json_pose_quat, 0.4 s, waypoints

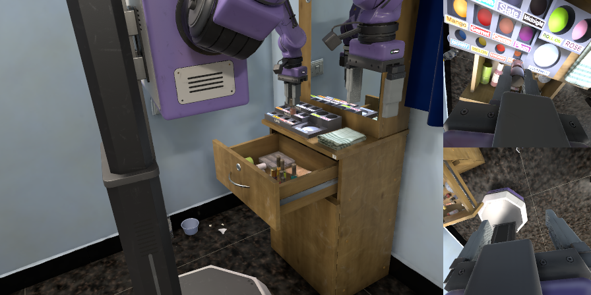R 365 -214 919, 0 0 -100, 0 -100 0, 94. L 485 313 765, 0 -1 -100, 31 -95 1, 22. Base. Camera -116 -764 1159, 26 87 -41, 94 -33 -9
{"right": {"position": [0.365, -0.214, 0.919], "rotation": [0.001, -1.000, 0.000, 0.000], "gripper": 0.094}, "left": {"position": [0.485, 0.313, 0.765], "rotation": [0.004, 0.987, 0.158, -0.003], "gripper": 0.022}, "base": [0.000, 0.000, 0.000]}

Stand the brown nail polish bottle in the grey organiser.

{"right": {"position": [0.366, -0.214, 0.919]}, "left": {"position": [0.534, 0.361, 0.757], "rotation": [0.001, 0.987, 0.163, 0.001], "gripper": 0.000}, "base": [0.000, 0.000, 0.001]}
